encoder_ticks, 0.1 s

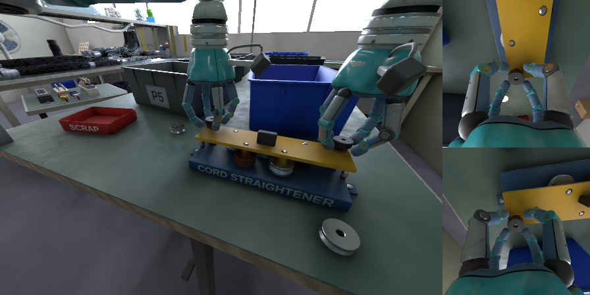R joints 85 34 -75 96 86 -86 41, 444 -63 81, 1 0 -100, 79 62 1, 36, tips 0 -25 123, 25 0 123, 0 25 123, -25 0 123. L joints 75 49 -68 106 -96 90 -68, 444 166 80, 0 0 -100, -77 -64 0, 36, tips 0 25 123, 25 0 123, 0 -25 123, -25 0 123. Torso joints 361. Base. Head 22 32. Camera 161 33 212, 78 31 -54, 37 -93 0
3013,2430,1197,3143,3027,1066,2518,36,0,-25,123,25,0,123,0,25,123,-25,0,123,2907,2602,1276,3255,953,3069,1270,36,0,25,123,25,0,123,0,-25,123,-25,0,123,361,0,0,2048,2295,2417

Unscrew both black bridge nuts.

3005,2428,1207,3140,3024,1057,2816,37,0,-25,123,25,0,123,0,26,123,-26,0,123,2915,2606,1267,3257,959,3061,971,36,0,25,123,25,0,123,0,-25,123,-24,0,123,360,0,0,2048,2294,2417
